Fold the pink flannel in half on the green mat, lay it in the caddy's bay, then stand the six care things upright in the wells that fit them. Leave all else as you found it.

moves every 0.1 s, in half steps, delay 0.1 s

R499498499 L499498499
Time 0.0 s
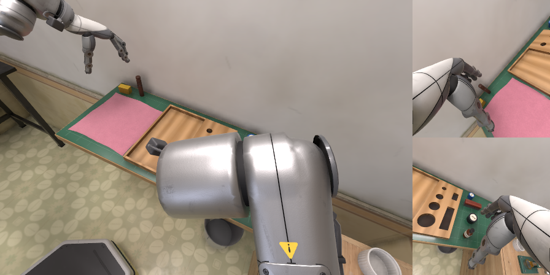C552 R517593293500600500568500574104t509490633i525612635m507613635r489613631e517571194 L428588389500600500432500427104t509510633i525388635m506387635r489387631e329572385

B502496505
B506486519
B512473536
B518462551
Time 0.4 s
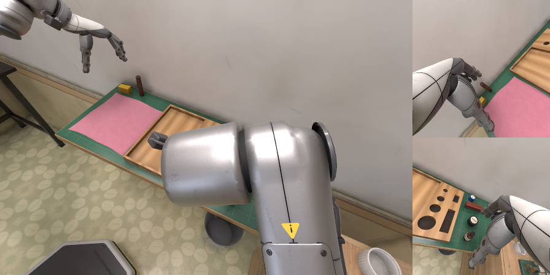C552 R517592298500600500565500576104t509490633i525612635m507613635r489613631e521571196 L425588390500600500435500424104t509510633i525388635m506387635r489387631e328572383

B522455560
B524452564
B522455561
L493498499 B519462552
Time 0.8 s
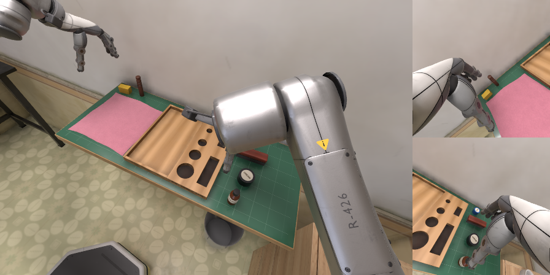C552 R526593318499600500550501586104t509490633i525612635m507613635r489613631e544571218 L419588393500600500450500414104t509510633i525388635m506387635r489387631e323572370

B513472537
B507485519
hold
hold
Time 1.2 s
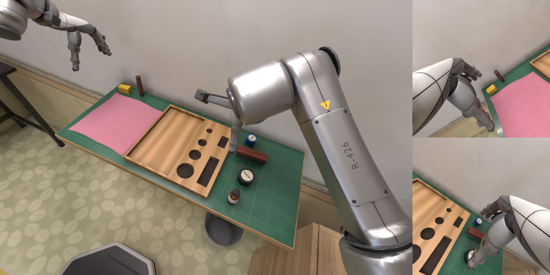C552 R528593330500600499542501591104t509490633i525612635m507613635r489613631e558570235 L414588394500600500458500409104t509510633i525388635m506387635r489387631e320572360

hold
hold
hold
hold
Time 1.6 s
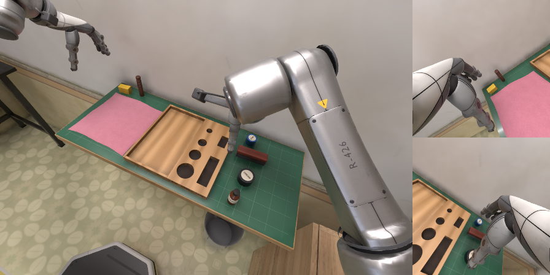C552 R527593330500600500542500591104t509490633i525612635m507613635r489613631e558571235 L414588394500600500458500409104t509510633i525388635m506387635r489387631e320572360

hold
hold
hold
Lr500504501
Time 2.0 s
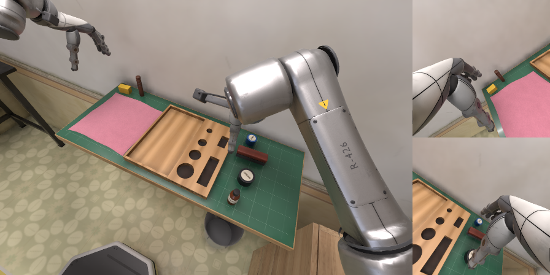C552 R527593330500600500542500591104t509490633i525612635m507613635r489613631e558571235 L414588394500600500458500409104t509510633i525388635m506387635r489387631e320571361

Lr499525499
Li501500500r499561478
Lr500563450
Lr502538444
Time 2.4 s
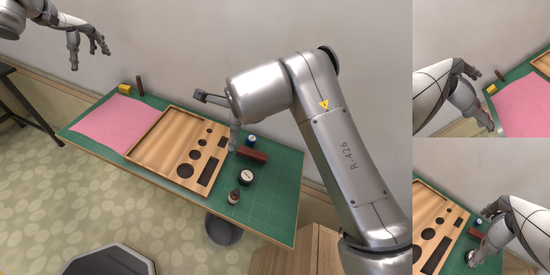C552 R527593330500600500542500591104t509490633i525612635m507613635r489613631e558571235 L414588394500600500458500409104t509510633i525388635m506387635r487434621e320572361

Lr502510463
hold
Lr500500496
hold
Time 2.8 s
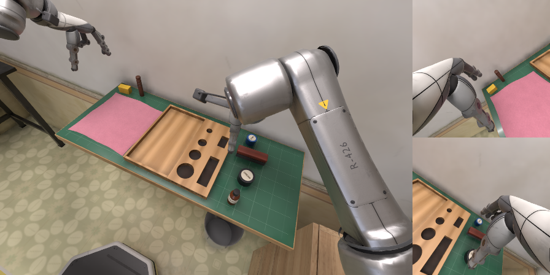C552 R527593330500600500542500591104t509490633i525612635m507613635r489613631e558571235 L414588394500600500458500409104t509510633i526388635m506387635r489457572e320572361

Rr500496501
Rr499475498
Ri501500500r499439478
Rr500437450
Rr502462445
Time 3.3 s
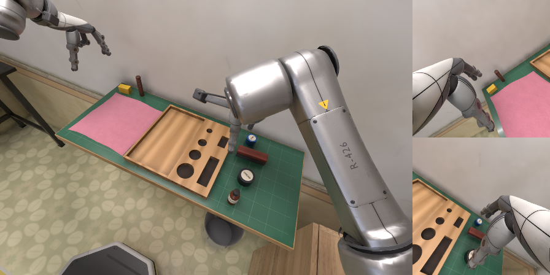C552 R527593330500600500542500591104t509490633i525612635m507613635r487566621e558571235 L414588394500600500458500409104t509510633i526388635m506387635r489457571e320572361

Rr502490463
Rr501501488
Rr500500496
hold
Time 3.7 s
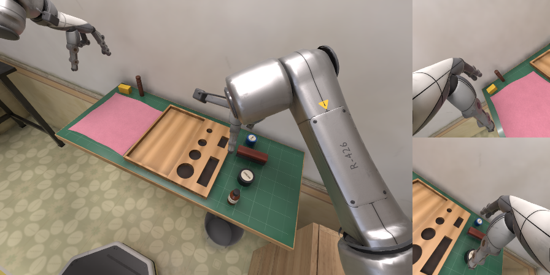C552 R527593330500600500542500591104t509490633i526612635m507613635r489544573e558571235 L414588394500600500458500409104t509510633i526388635m506387635r489457571e320572361

R494500497500500503500
R489504494499500507500
R482508490497500511500
R473510484496500516500e500502497
R463512480494500523500e500498494
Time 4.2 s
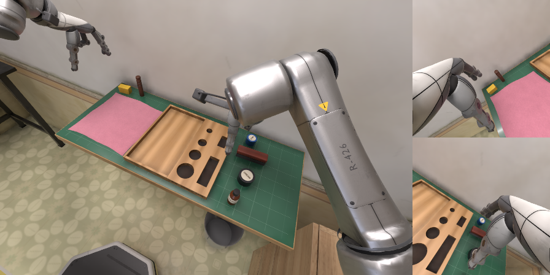C552 R525594329495600498542503591104t509490633i526612635m507613635r489543572e558572235 L414588394500600500458500409104t509510633i526388635m506387635r489457571e320572361

R453514476492500528500e501506493
R446514472489502534500e501512493
R441512466489504540500e500510489
R435508461486504545500e500510486
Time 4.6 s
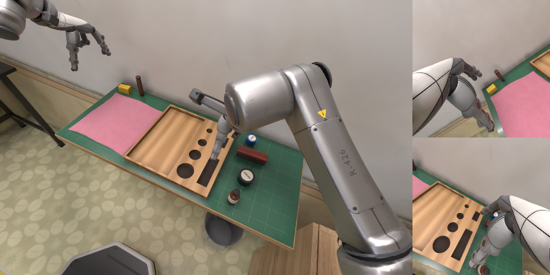C552 R515597324476597493541517590104t509490633i526612635m507613635r489543572e558572233 L414588394500600500458500409104t509510633i526388635m506387635r489457571e320572361

R429502455480506551500e501512484
R425496453476510555500e501512484
R424484452473512561500e500510483
R426472452469516565500e500510480
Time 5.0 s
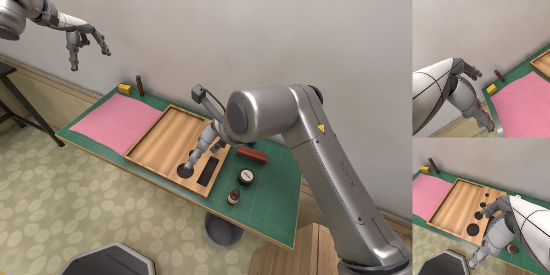C552 R499598315443580483535542584104t509490633i526612635m507613635r489543572e558573228 L414588394500600500458500409104t509510633i526388635m506387635r489457571e321572361

R433460453463520568500e500512477
R441448458458522571500e500514475
R449436466451524575500e500510475
R463428475445526578500e499512476
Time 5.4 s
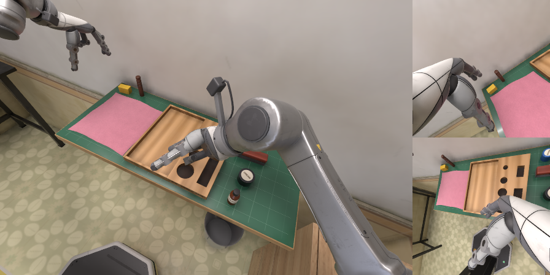C552 R483588305410539479517575564104t509490633i526612635m507613635r489543572e558575222 L414588394500600500458500409104t509510633i526388635m506387635r489457571e320572361

R482422487441528579500e499514470
R499418501435528579500e499512470
R517416520434528581500e499510473
R535418538434530581500e499506476
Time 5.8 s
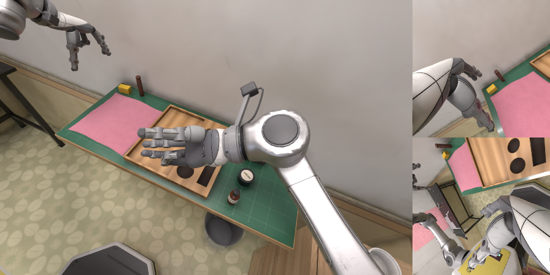C552 R478569303403478496477594526104t509490633i526612635m507613635r489543572e558576216 L414588394500600500458500409104t509510633i526388635m506387635r489457571e320572361

R555422555435534579500e499502479
R571428573439540578500e499496482
R585438588442546575500e499492482
R596454596444550568500e500484492
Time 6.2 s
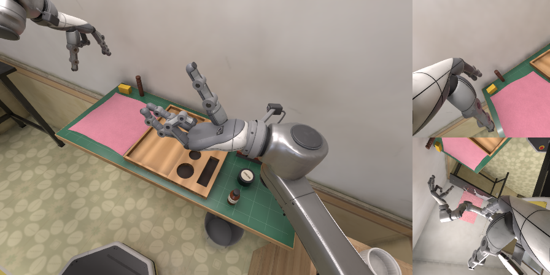C552 R490550316433436538430572498104t509490633i526612635m506613635r489543572e558575211 L414588394500600500458500409104t509510633i526388635m506387635r489457571e321572361

R601476600444554560500e501476496
R601502595441556551500e500474494
R592532580436554544500e501474496
R576560559429548537500e499470496 Le503502500
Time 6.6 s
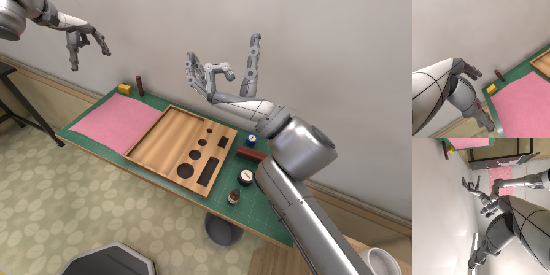C552 R514545340484443581407535507104t509490633i526612635m506613635r489543572e558569209 L414588394500600500458500409104t509510633i526388635m506387635r489457571e321572361

R557588534424542531500e499468496 Le504502501
R538604507418534528500e499468493
R513618479412524528500e497468500
R501612456412522528500e497464500
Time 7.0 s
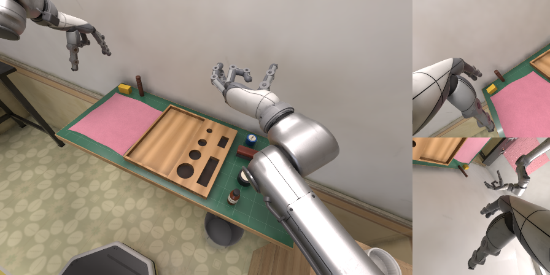C552 R529565349520493598404520521104t509490633i526612635m506613635r489543572e558562208 L414588394500600500458500409104t509510633i526388635m506387635r489457571e321572361

R486598435412520534500
R477574418414522541500
R476544411417530547500
R480512418425538547500e494462503
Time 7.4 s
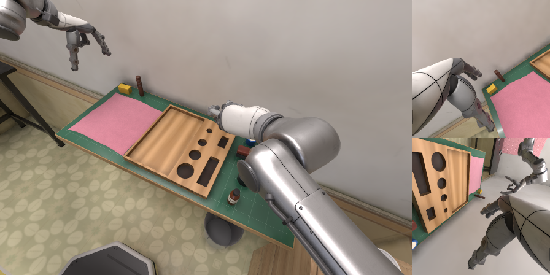C552 R528589336527556578404509527104t509490633i526612635m506613635r489543572e556554206 L414588394500600500458500409104t509510633i526388635m506387635r489457571e321571361

R486490432438540543500e494466506
R489476446452540537500e494472503
R491472458460538531500e496476501
R493468465468536527500
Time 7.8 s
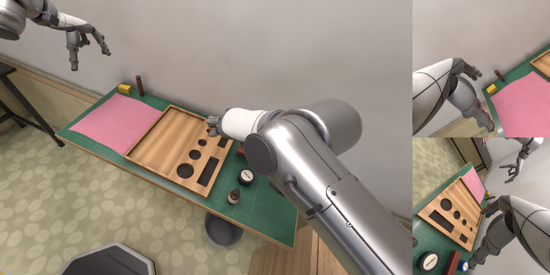C552 R524591319520591536414498552104t509490633i526612635m506613635r489543572e555546204 L414588394500600500458500409104t509510633i526388635m506387635r489457571e321572361

R493470470472534523500
R493472473476530518500
R493474479480526517500
R494478483484522513500
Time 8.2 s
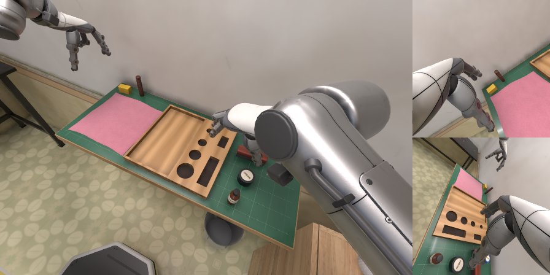C552 R523585311509599512431498572104t509490633i526612635m506613635r489543572e554542203 L414588394500600500458500409104t509510633i526388635m506387635r489457571e321572361

R496482484487518510500
R496486487492512509500
R497490492494508506500
hold
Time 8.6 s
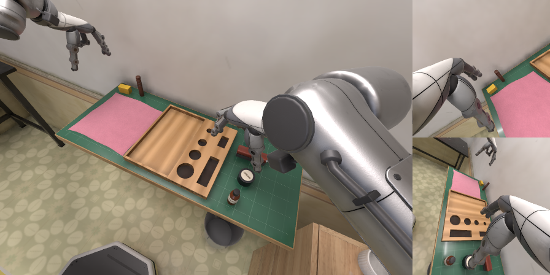C552 R521582307501600501441499581104t509490633i526612635m506613635r489543572e553540202 L414588394500600500458500409104t509510633i526388635m506387635r489457571e321572361

R497498497
R496498499500500500500
hold
hold
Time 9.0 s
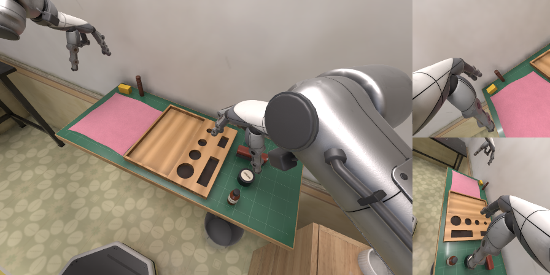C552 R521581307500600500443500582104t509490633i526612635m506613635r489543572e553540202 L414588394500600500458500409104t509510633i526388635m506387635r489457571e321572361

hold
hold
R497498497
hold
R497496497
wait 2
R482504516500498500500t500503501i500498501m500499500 L499502493500508500500t500497501i500502501m500501500
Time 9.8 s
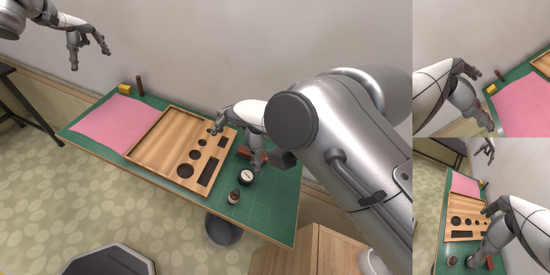C552 R521581307500600500443500582104t509490633i526612635m506613635r489543572e553540202 L414588394500600500458500409104t509510633i526388635m506387635r489457571e321572361

R463510540500494500500t501506501i500495501m500495500e514514559 L499506484500518500500t501494501i500505501m500505500
R446514560500492500500t501509501i500492501m500492500e517522588 L499510479500526500500t501491501i500508501m500508500
R435516574500490500500t502510500i500492499m500490500 L497512477501532499500t502490500i500509500m500510500
R428520578500488500500t502509500m500490500 L497512475500536497500t502491499m500510500
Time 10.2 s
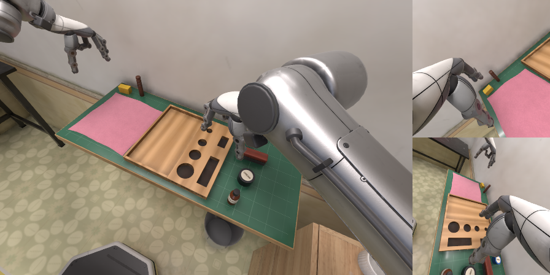C552 R513583316500600499439500579090t510498634i525602638m506606635r489543572e555543212 L414590391500600500445500417090t510502634i525398638m506394635r489457571e318572360

R427520579503488500500t501509500i500498498m500489500 L500512472499536499500t501491500m500511500
R428520578503488500500t501509500i500497499m500489500 L499512470499536499500t501496500i500502498m500511500
R428520578503490500500t501503500i500495500m500495500 L499512470500536500500t501495500i500506499m500505500
R428520581503490500500t500502500m500496500e478524610 L500512472500538500500i500509500m500504500
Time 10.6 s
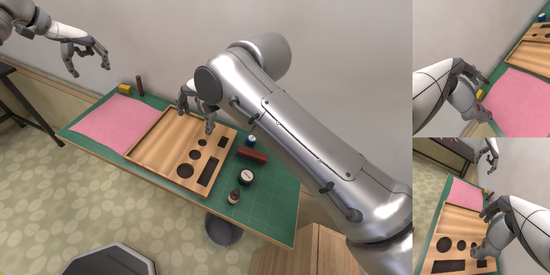C552 R498588334500600499432500574070t512509634i526598635m506593635r489543572e556550237 L414593385500600500424500435072t511493634i526402635m506407635r489457571e313574357

R428520581503488500500t500502500i500495500e471518606 L500512472499538499500t501496500i500505500
R429520579503488500500i500495500e463522605 L500512472499536499500i500502500m500502500
R429520579503490500500t500503500i500498500m500498500 L500512472499536499500t501489500i500505500m500506499r500500498
R429520579501490501500t501514499i500494500m500493499r500500497 L500512472499536499500t500499500i500501500m501500500r501500500
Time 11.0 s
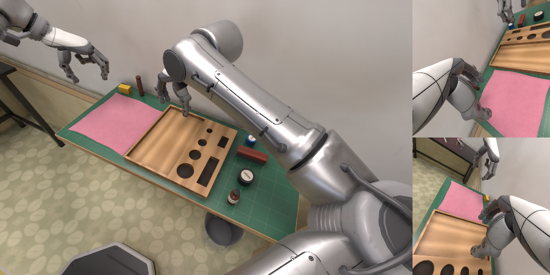C552 R482593352500600499426500568064t512511634i526592635m506591635r489543572e550554260 L414596379500600500409500458063t512489634i526408635m506410635r489457571e310576355

R429518579503488500500t500501500i500499500m500499500r501500500 L500512472499536499500t500502500m500498500
R431520578503488500500t500497500m500502500r500500501 L500512472500536500500r500500501
R431520578503488500500 L501512470500536500500m500499500
R432520579504490501500e428514581 L501512470499536499500
